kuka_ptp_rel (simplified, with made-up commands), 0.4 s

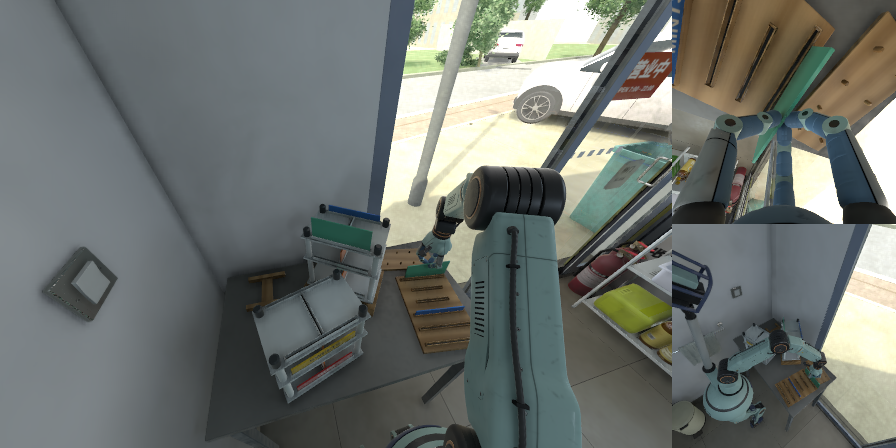R joints 34 43 85 6 46 -28, 462 -322 86, 0 0 -100, 99 -16 0, 4, tips 0 -12 144, 8 5 142, -8 5 142. Torso joints 286. Base. Camera 52 183 747, 72 -24 -65, -31 -95 0

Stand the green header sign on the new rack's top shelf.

PTP_REL {A1 -0.04, A2 0.51, A3 0.02, A4 0.05, A5 -0.54, A6 -0.03}
GRIP(21.7)
SET_thumb({thumb_x 0.0, thumb_y -18.4, thumb_z 10.1})
SET_index({index_x 20.3, index_y 11.1, index_z 13.3})
SET_middle({middle_x -20.5, middle_y 11.2, middle_z 13.3})
